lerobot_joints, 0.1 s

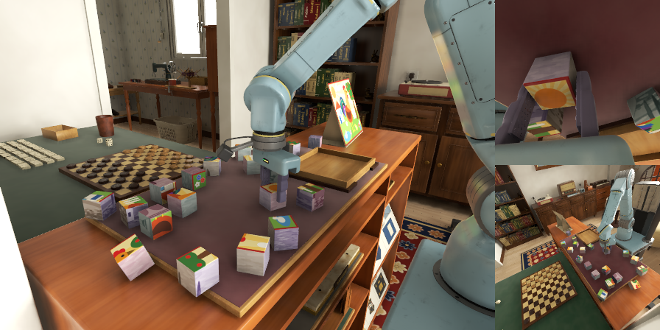R joints -12 20 10 118 -18 50 122, 455 146 44, 0 1 -100, 94 -34 0, 44. Torso joints 347. Base. Camera 123 633 309, 58 -74 -34, -78 -62 0
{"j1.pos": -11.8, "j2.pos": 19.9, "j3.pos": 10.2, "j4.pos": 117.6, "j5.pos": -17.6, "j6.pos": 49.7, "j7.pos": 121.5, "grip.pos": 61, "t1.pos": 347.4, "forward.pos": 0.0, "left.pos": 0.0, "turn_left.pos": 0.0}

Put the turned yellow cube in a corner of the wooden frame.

{"j1.pos": -11.8, "j2.pos": 19.7, "j3.pos": 10.2, "j4.pos": 117.8, "j5.pos": -17.5, "j6.pos": 49.6, "j7.pos": 121.6, "grip.pos": 44, "t1.pos": 347.3, "forward.pos": 0.0, "left.pos": 0.0, "turn_left.pos": 0.0}
